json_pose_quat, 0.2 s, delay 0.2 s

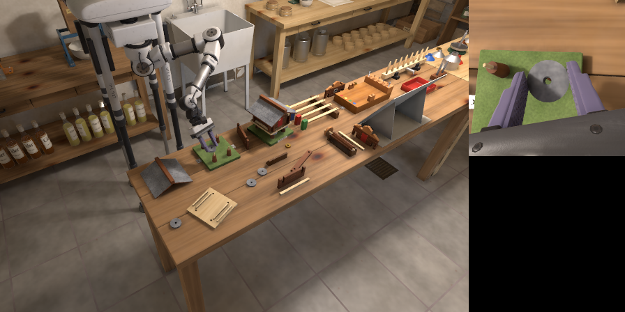R 706 105 918, 58 15 -80, 26 -97 0, 43. Base. Camera 1656 -376 1873, -61 39 -69, 54 84 0
{"arm": {"position": [0.706, 0.105, 0.918], "rotation": [0.041, -0.941, -0.122, -0.313], "gripper": 0.043}, "base": [0.000, 0.000, 0.000]}

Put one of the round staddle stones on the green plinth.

{"arm": {"position": [0.723, 0.108, 0.910], "rotation": [0.042, -0.940, -0.121, -0.316], "gripper": 0.031}}
